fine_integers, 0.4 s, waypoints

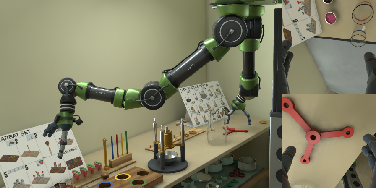R 223 -715 67, 0 0 -100, -98 -19 0, 122, tips 0 -71 145, 12 69 147, -12 69 147. L 728 505 276, 47 14 -87, -80 49 -35, 126, tips 0 75 145, 12 -74 147, -12 -74 147. Base. Camera -213 1584 744, 44 -88 -20, -90 -43 -5
22308,-71549,6703,24259,-19937,-53,12249,0,-7087,14534,1151,6879,14664,-1151,6865,14671,72788,50460,27592,-13676,22590,-1715,12610,0,7517,14544,1152,-7407,14654,-1151,-7407,14654,0,0,0

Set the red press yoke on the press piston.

22313,-72103,1604,24306,-19803,42,12286,0,-7107,14501,1152,6914,14653,-1152,6899,14661,72777,50422,27616,-13677,22594,-1713,12610,0,7519,14542,1152,-7410,14652,-1152,-7410,14652,-3,-2,-3
